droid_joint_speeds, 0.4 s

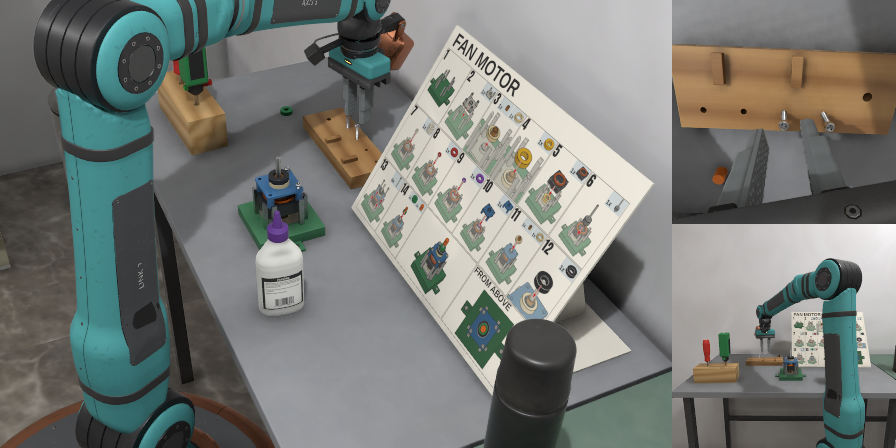R joints -16 2 106 0 72 16, 637 163 81, 0 0 -100, 1 100 0, 28. Camera -248 -828 889, 50 60 -62, 77 -64 0

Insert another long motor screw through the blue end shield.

[0.00, 0.02, 0.07, 0.00, -0.09, 0.02, 0.75]
